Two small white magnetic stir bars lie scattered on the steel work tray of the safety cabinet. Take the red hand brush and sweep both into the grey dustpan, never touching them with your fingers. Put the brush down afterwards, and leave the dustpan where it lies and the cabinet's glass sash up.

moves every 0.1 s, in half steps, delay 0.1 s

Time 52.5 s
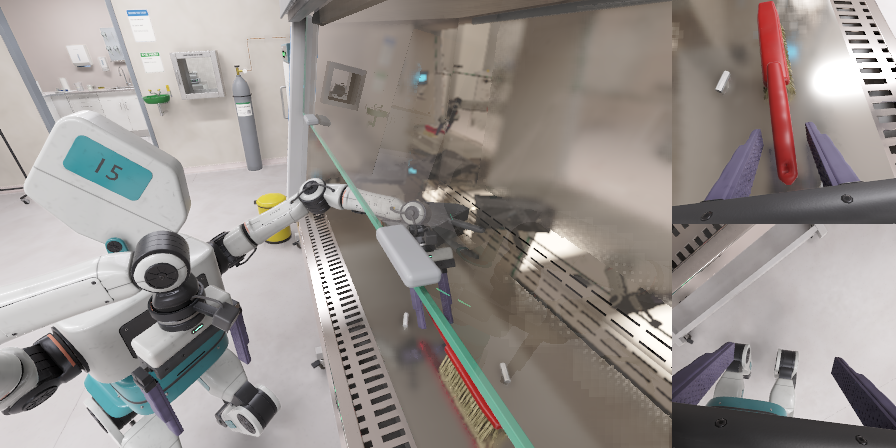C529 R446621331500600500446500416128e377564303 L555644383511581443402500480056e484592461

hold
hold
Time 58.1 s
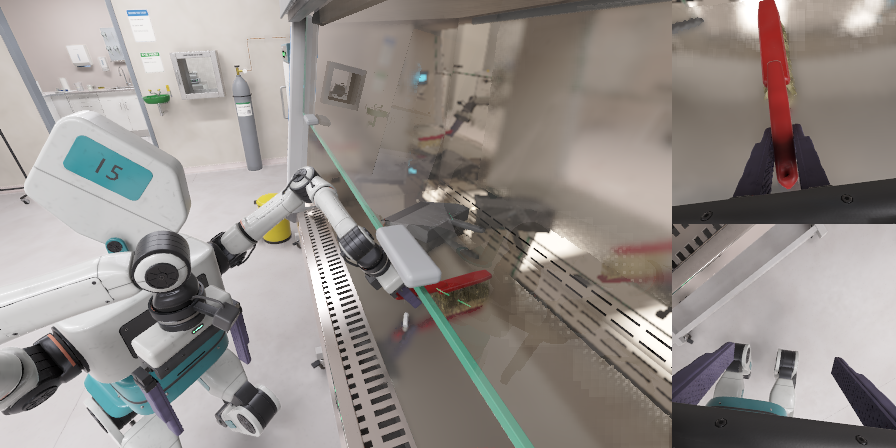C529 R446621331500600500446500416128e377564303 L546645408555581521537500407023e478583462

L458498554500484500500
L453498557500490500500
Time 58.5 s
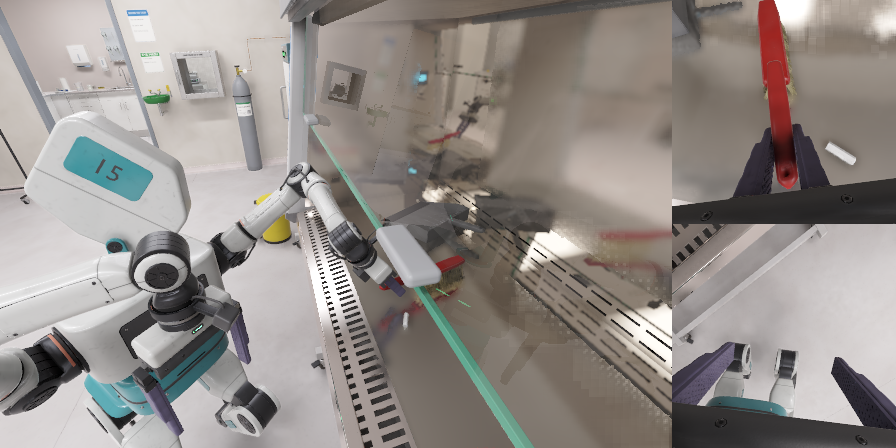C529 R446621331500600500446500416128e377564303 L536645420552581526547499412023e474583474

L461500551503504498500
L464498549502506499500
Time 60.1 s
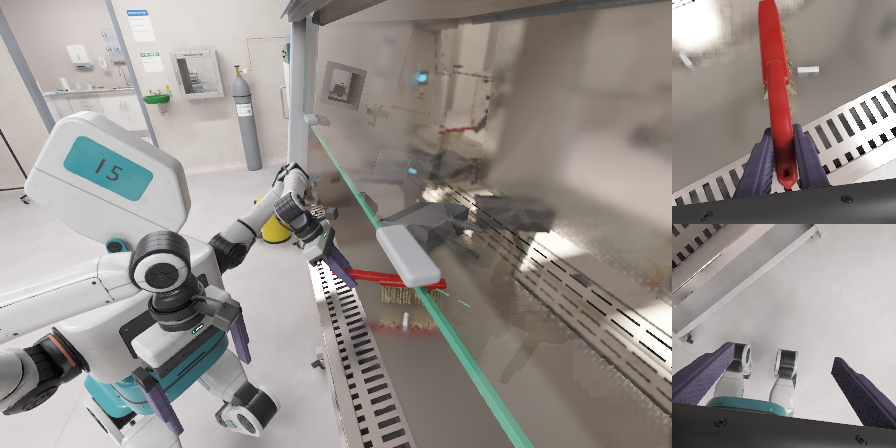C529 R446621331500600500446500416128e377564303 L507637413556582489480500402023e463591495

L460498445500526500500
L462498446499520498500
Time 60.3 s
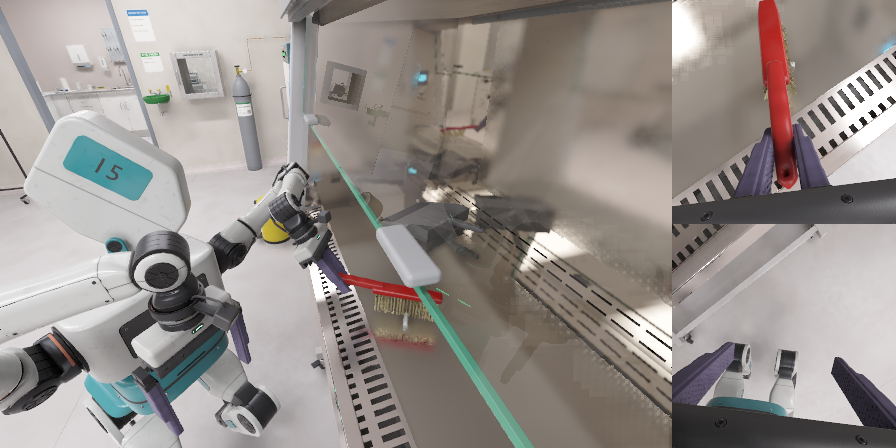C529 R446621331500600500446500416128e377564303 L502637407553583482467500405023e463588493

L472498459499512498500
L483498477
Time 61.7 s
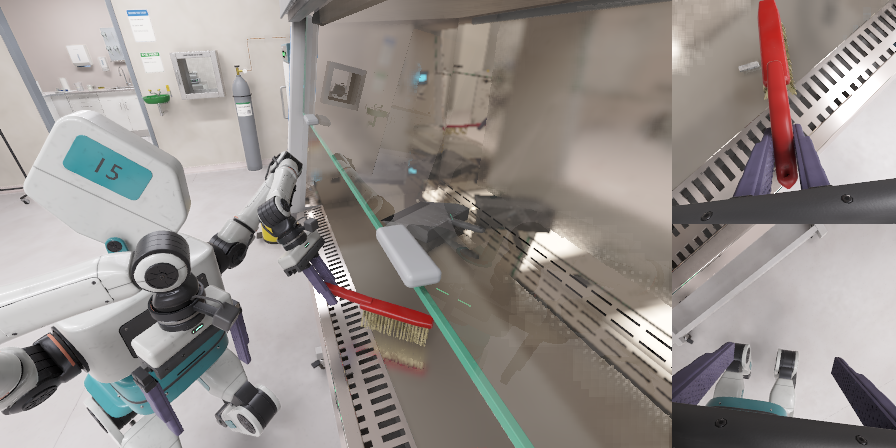C529 R446621331500600500446500416128e377564303 L497637400551583478460500408023e455576490

Le443452487
Le440452482
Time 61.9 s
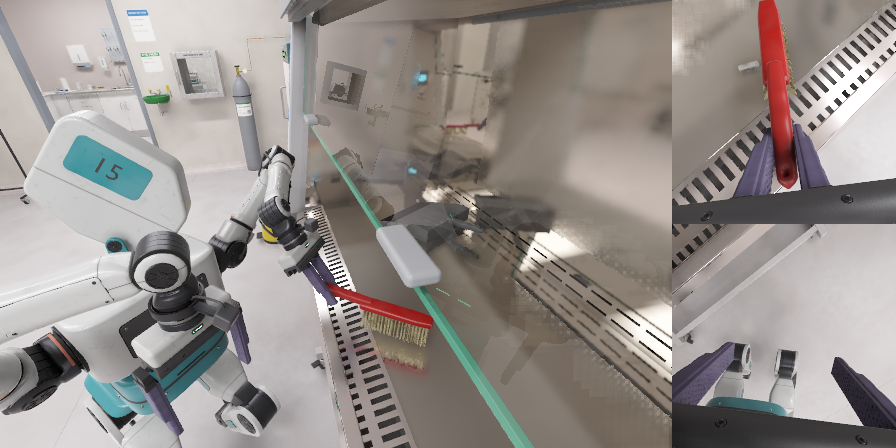C529 R446621331500600500446500416128e377564303 L497637400551583478460500408023e450571488

Le439454478
Le458470484
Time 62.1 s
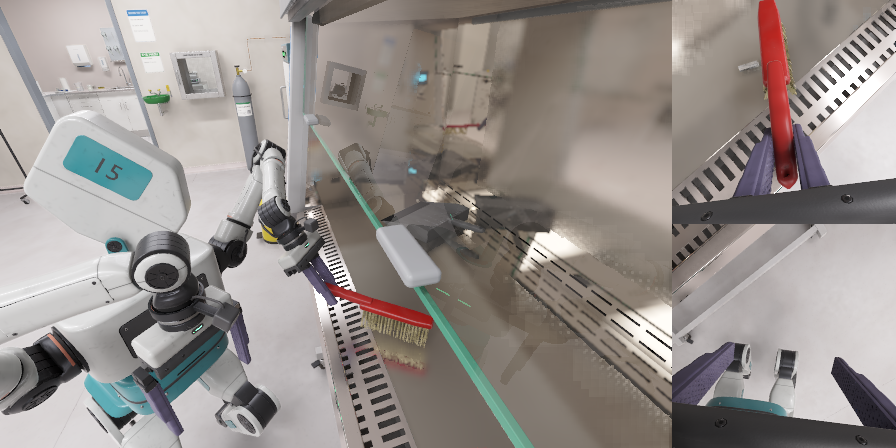C529 R446621331500600500446500416128e377564303 L497637400551583478460500408023e443566486

hold
hold
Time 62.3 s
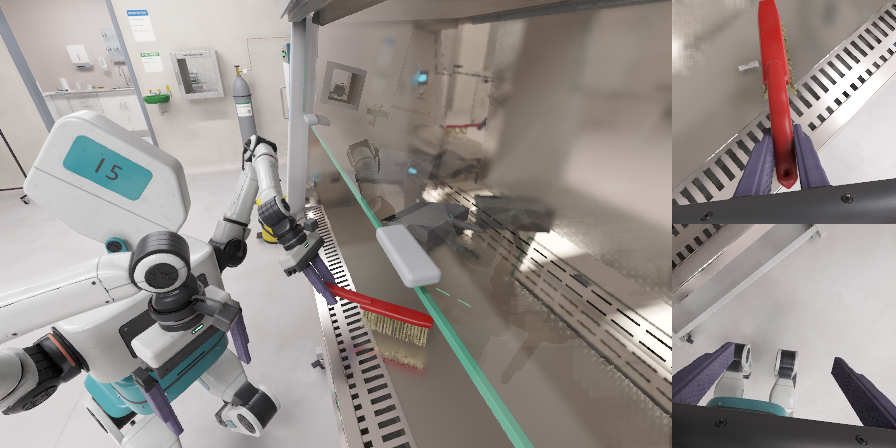C529 R446621331500600500446500416128e377564303 L497637400551583478460500408023e441564485

hold
L501504504
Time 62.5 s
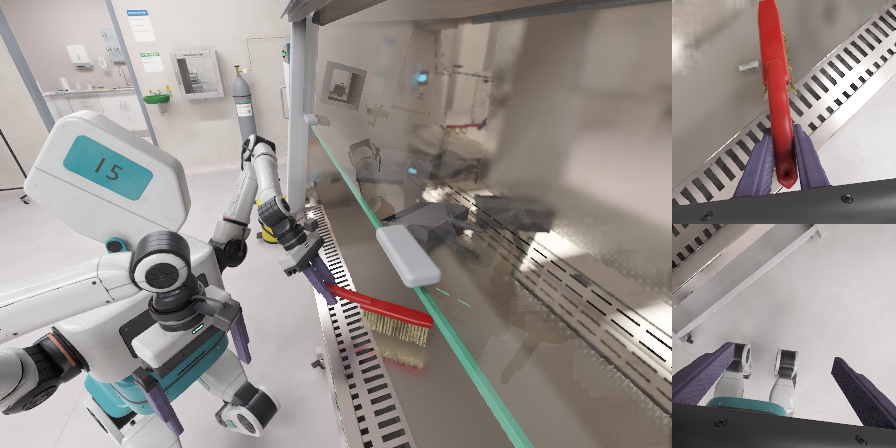C529 R446621331500600500446500416128e377564303 L497637400551583478460500408023e441564485

L502510509499502498500e516520518
L507520520499506498500e528540534
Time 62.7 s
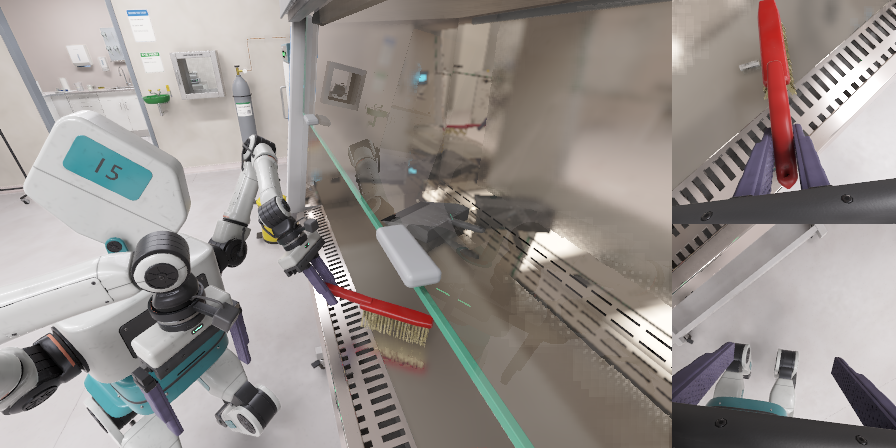C529 R446621331500600500446500416128e377564303 L497638401551583478460500408023e441565486

L511526529500506500500e522546543
L516520538500504500500e511546544
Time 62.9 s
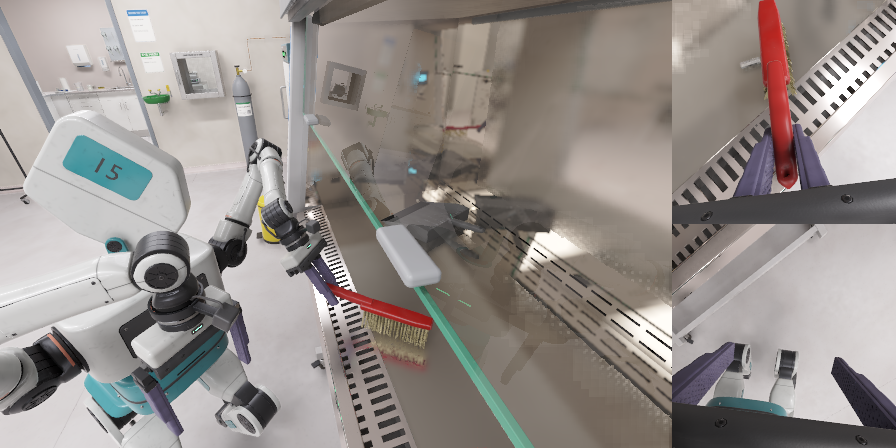C529 R446621331500600500446500416128e377564303 L498641404550583476457500410023e446572492

L519510543499502498500e501546544
L526504548499502496500
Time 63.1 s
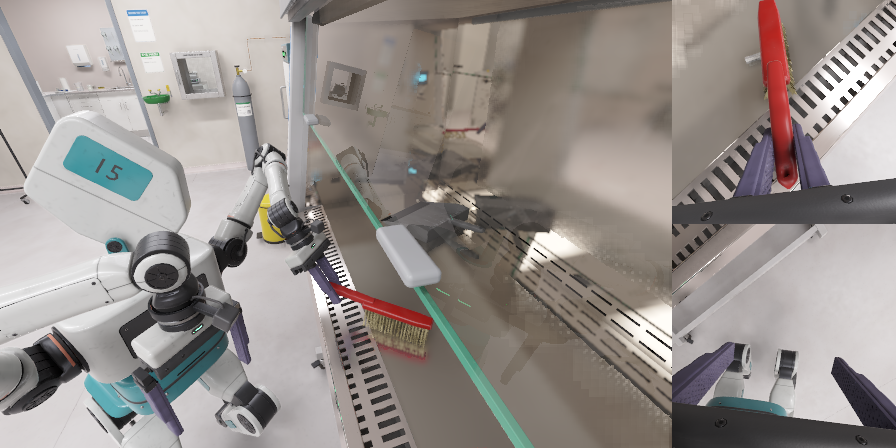C529 R446621331500600500446500416128e377564303 L500642407549583476456500410023e446574494

L531502552499502496500
L536502555499502496500
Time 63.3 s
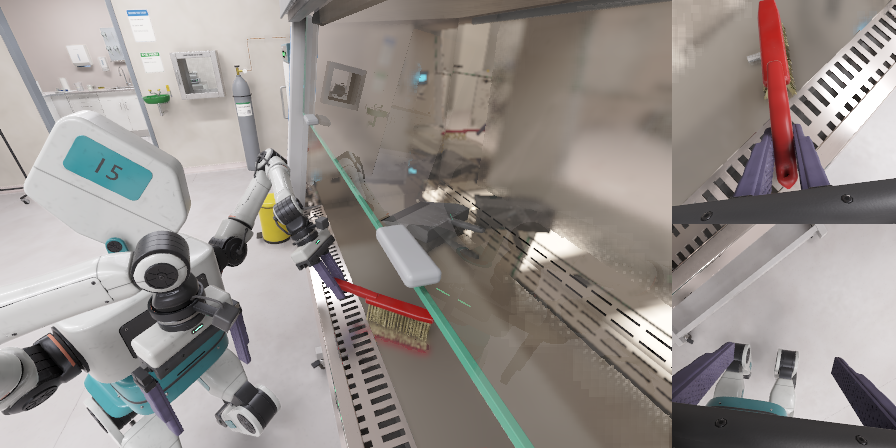C529 R446621331500600500446500416128e377564303 L503643413550583475455500411023e446580500

L541504559
L546504563499500496500
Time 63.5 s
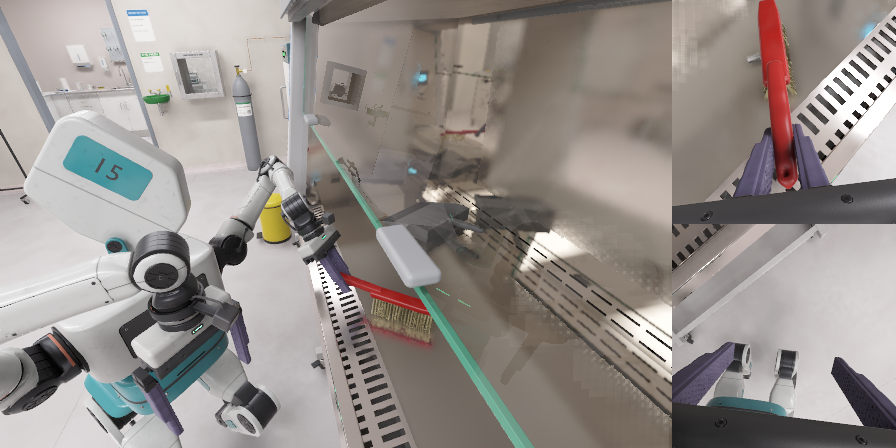C529 R446621331500600500446500416128e377564303 L508644421550582474454499411023e445592508

L549502566499498496500
L549502566499492496500e471518519
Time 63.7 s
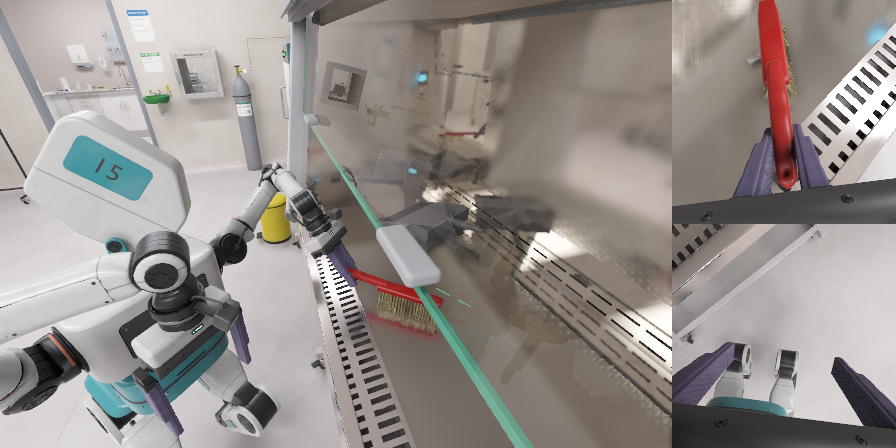C529 R446621331500600500446500416128e377564303 L513644428551582473454499411023e444598512

L546500563499488496500
L544498559500482497500
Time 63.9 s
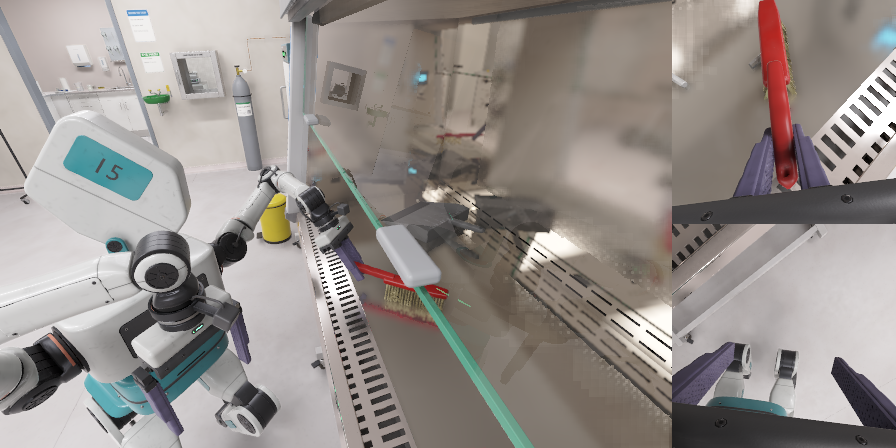C529 R446621331500600500446500416128e377564303 L517645433552582474457499410023e442598512

L541498552500476497500
L534500542500472497500
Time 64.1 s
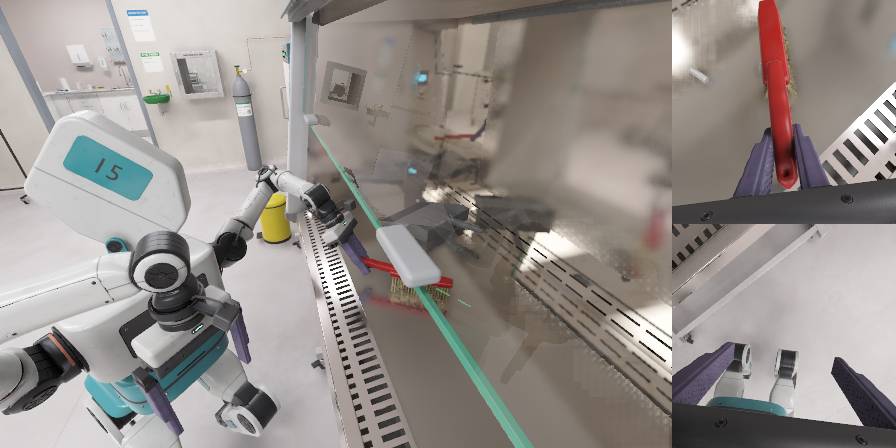C529 R446621331500600500446500416128e377564303 L523645441554582480466500406023e440597513

L523498535500468497500
L516496528499464498500
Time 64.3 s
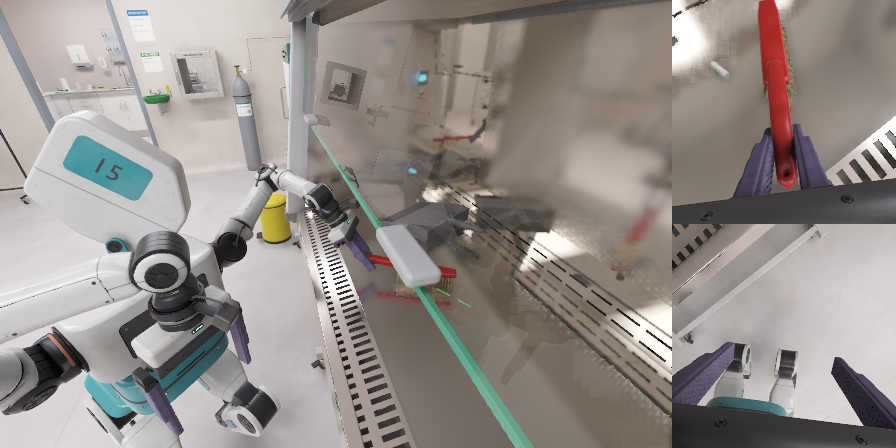C529 R446621331500600500446500416128e377564303 L526645445557581487478500402023e440595512

L511498522499464498500
L507498517500464497500
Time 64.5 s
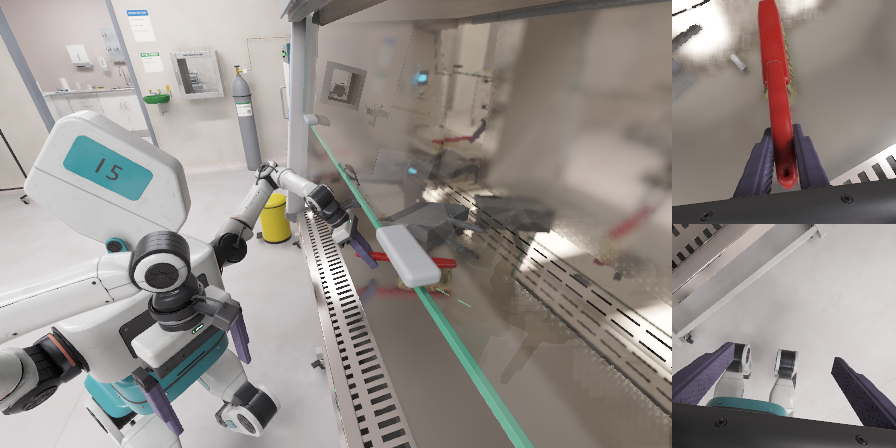C529 R446621331500600500446500416128e377564303 L527645448558581495492500400023e442593510

L501498514500464497500
L497498512499466498500
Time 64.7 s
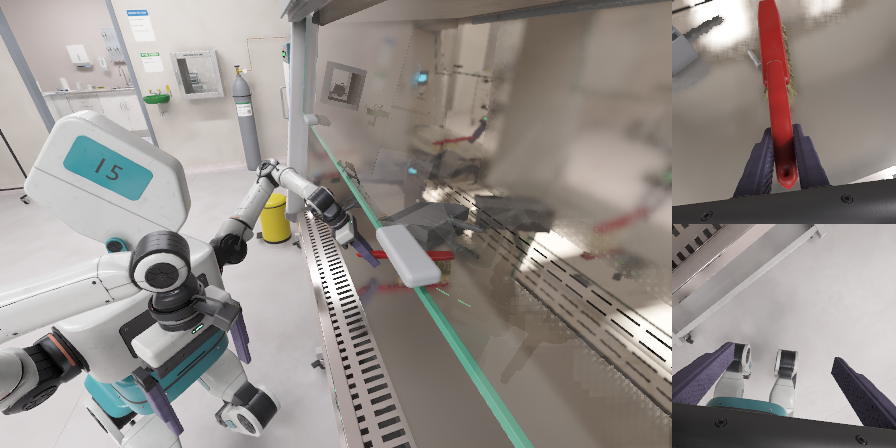C529 R446621331500600500446500416128e377564303 L527645449558581502503501400023e443591509

L494498515499466498500
L487496522499466498500
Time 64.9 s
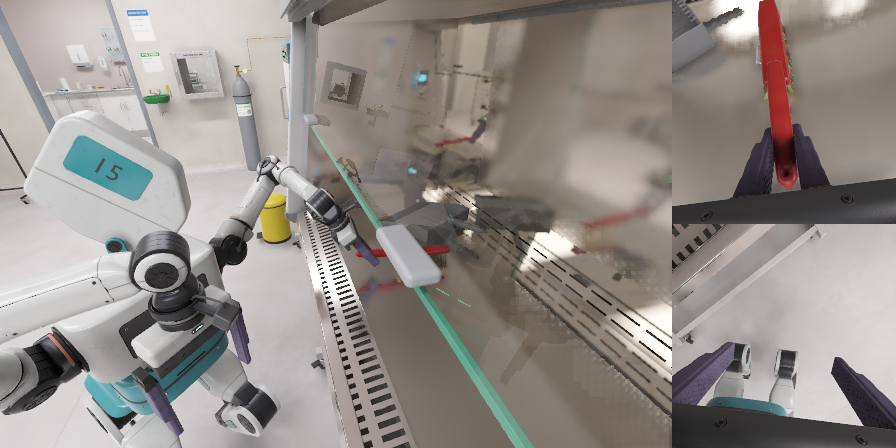C529 R446621331500600500446500416128e377564303 L527645451557581512520500402023e445586504

L479496528499466498500
L471498534500470497500
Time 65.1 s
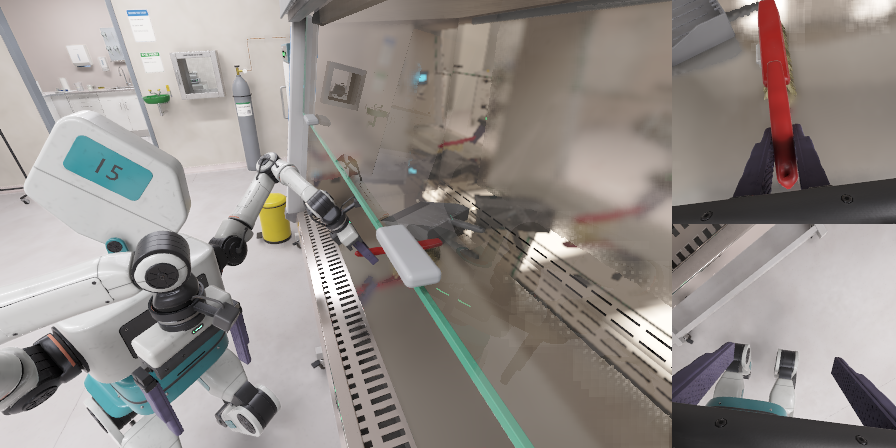C529 R446621331500600500446500416128e377564303 L524645454555582519533499406023e445583503

L463498540502474499500
L456496545500476500500
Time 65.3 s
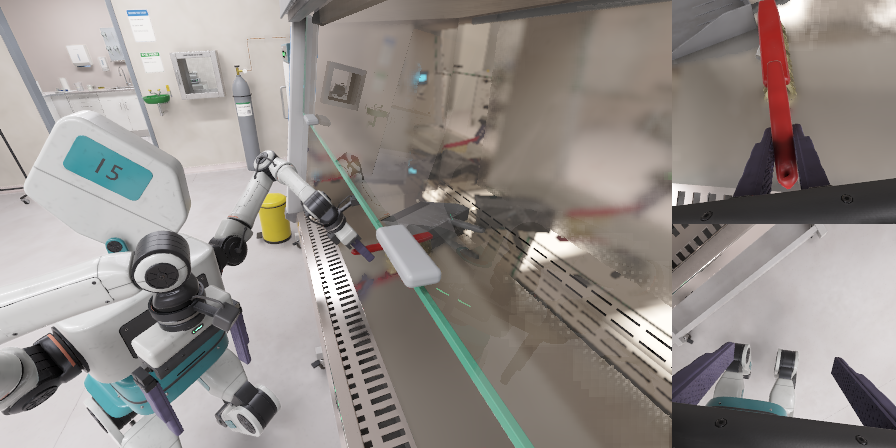C529 R446621331500600500446500416128e377564303 L522645457553581523540500408023e444582503

L454496549500480500500e456494511
L451496551502482499500
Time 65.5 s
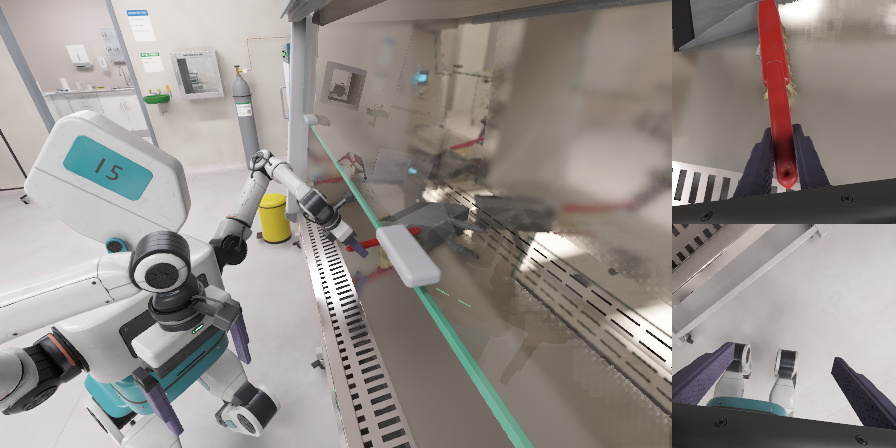C529 R446621331500600500446500416128e377564303 L515644464550582528549499413023e437582505

L450496554502482499500
L455496553500482500500
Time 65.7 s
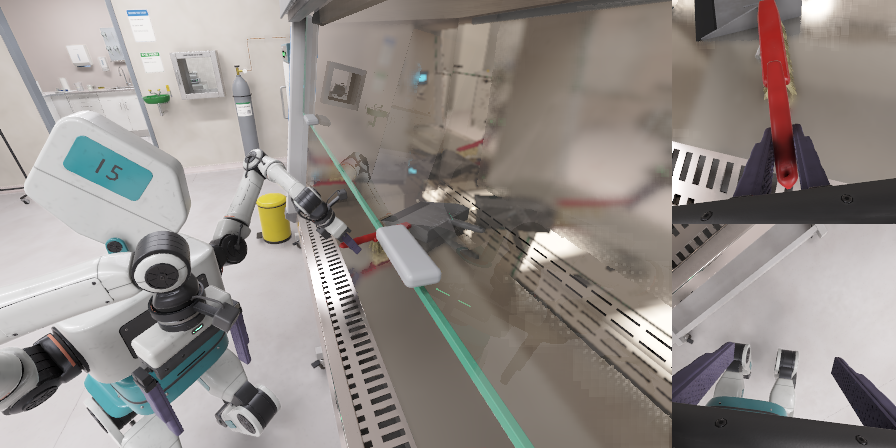C529 R446621331500600500446500416128e377564303 L511644468549582530554499416023e434582506

L459496555501482502500
L463496557503482500500e457508509
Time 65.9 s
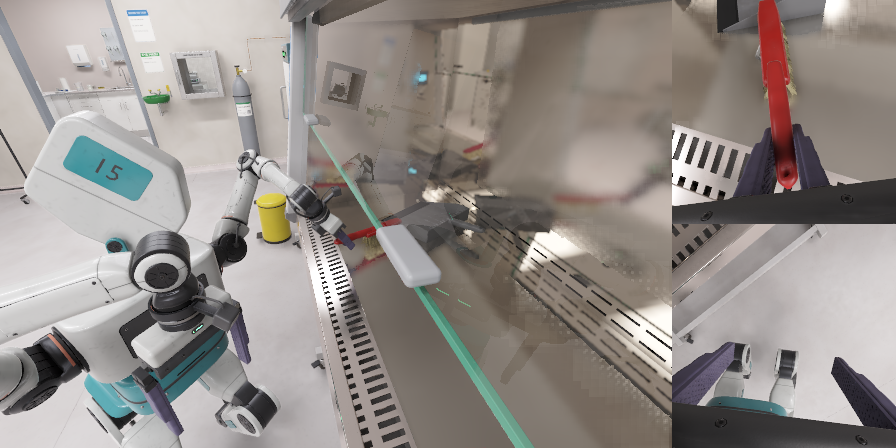C529 R446621331500600500446500416128e377564303 L506644474546582533560499420023e428582508

L466496558502480499500e467524517
L470496560502478499500e468520514
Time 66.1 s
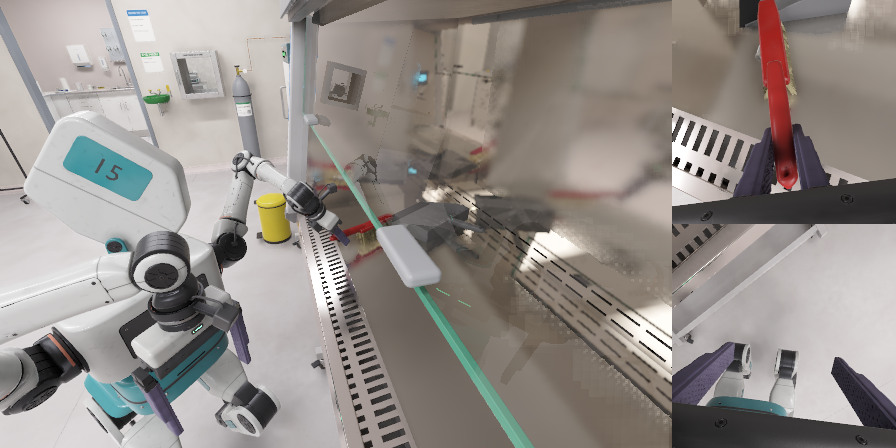C529 R446621331500600500446500416128e377564303 L501643482542583537567499426023e420585511

L470498560502480499500e470524513
L471496559502480499500e472526513
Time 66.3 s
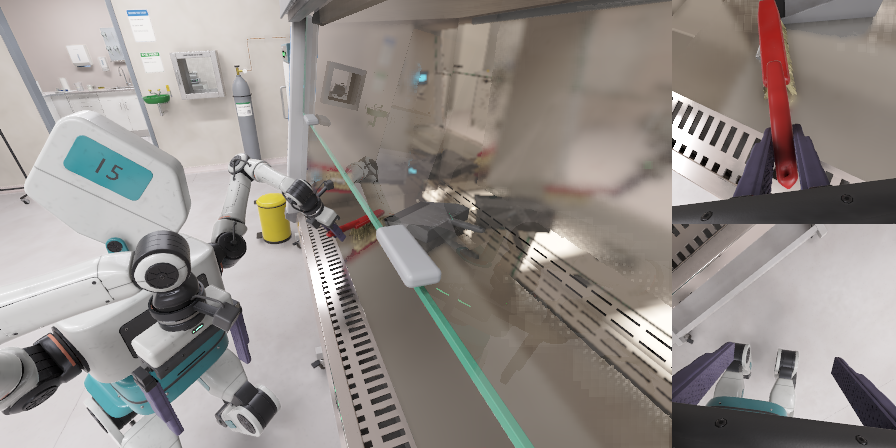C529 R446621331500600500446500416128e377564303 L498643488539583540573499431023e417588512

L474498556502480499500e473516507
R500500500 L475500551502482499500e473502497
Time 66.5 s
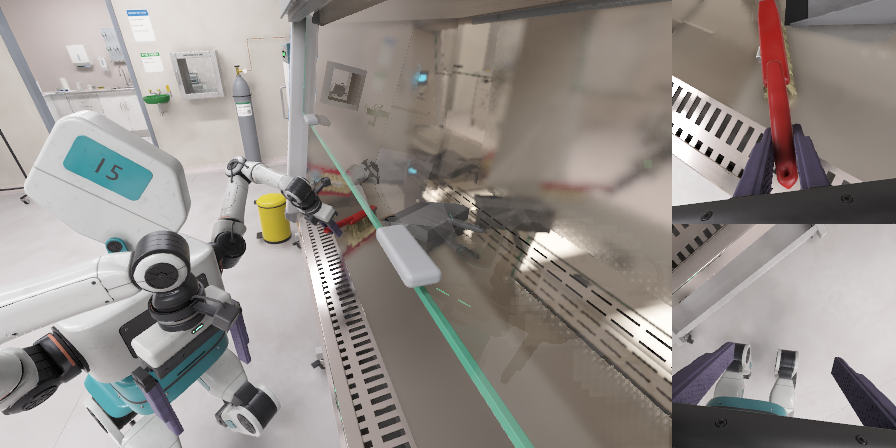C529 R446621331500600500446500416128e377564303 L495643495536583543578499437023e413590514

L477500542502482499500e472486489
L482500536502482499500e481482484
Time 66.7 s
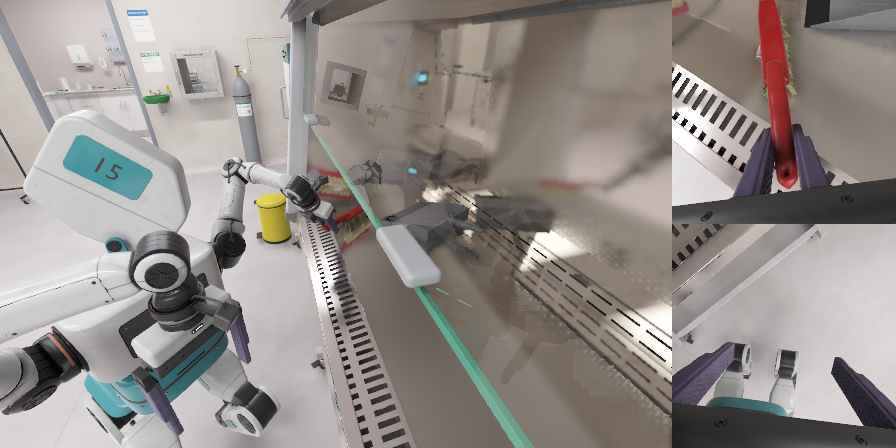C529 R446621331500600500446500416128e377564303 L493644498534583545581499441023e411590514

L486498528503484500500
L488498521503486500500
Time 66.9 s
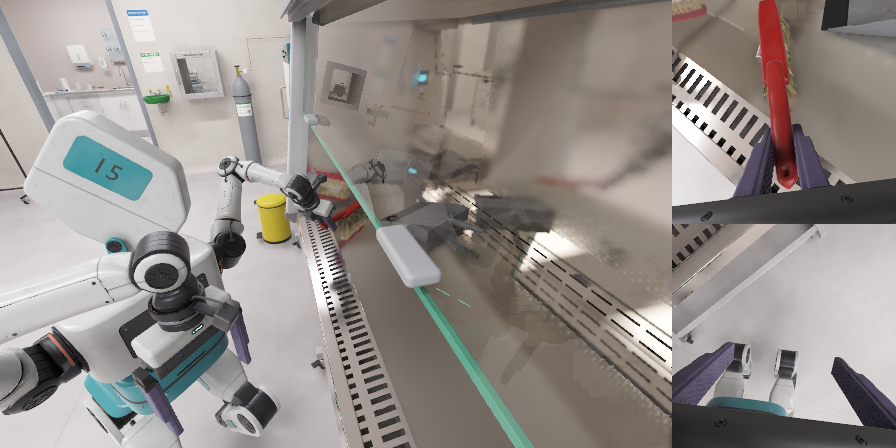C529 R446621331500600500446500416128e377564303 L491644503530583548585500448023e408588512

L492494516503486498500
L498480507503488498500
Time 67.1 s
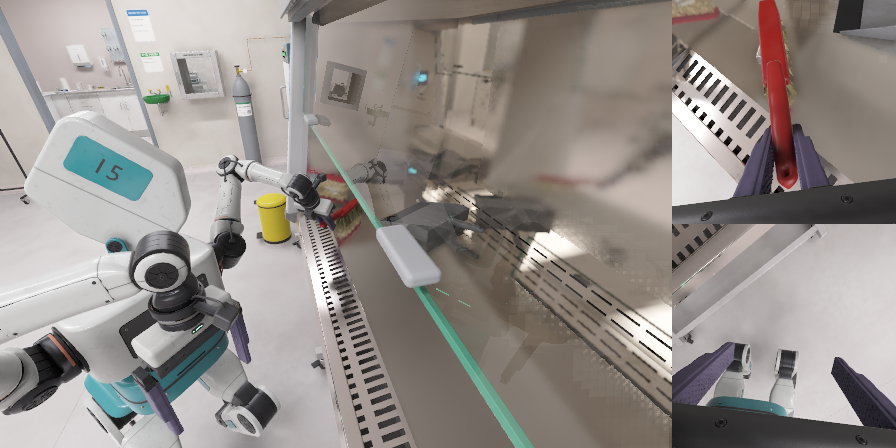C529 R446621331500600500446500416128e377564303 L490643505527582550588500452023e408587512

L504466499504488499500
L503464498504480499500
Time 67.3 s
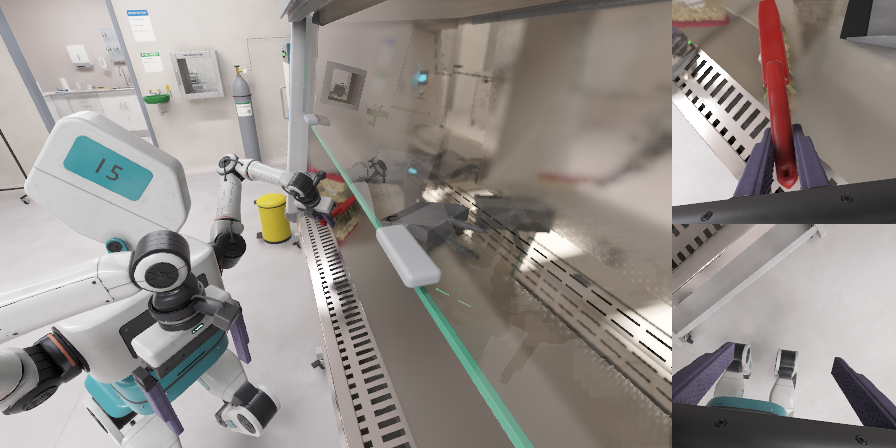C529 R446621331500600500446500416128e377564303 L490640505525582552590500457023e410585510

L499472498503472498500
L494486499503468498500
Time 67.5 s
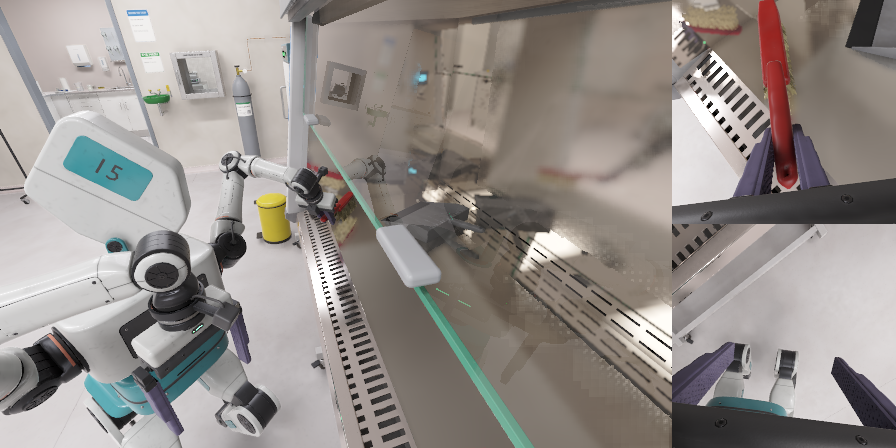C529 R446621331500600500446500416128e377564303 L490637504521582554593500464023e412583510

L491500502503466498500
L488506501502466499500
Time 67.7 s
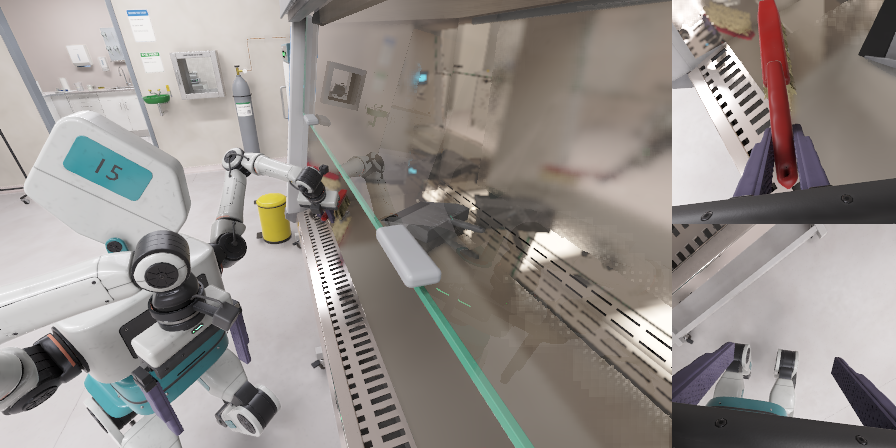C529 R446621331500600500446500416128e377564303 L489637504512581557598500480023e418579507

L490506500502468499500
L493504500503476500500
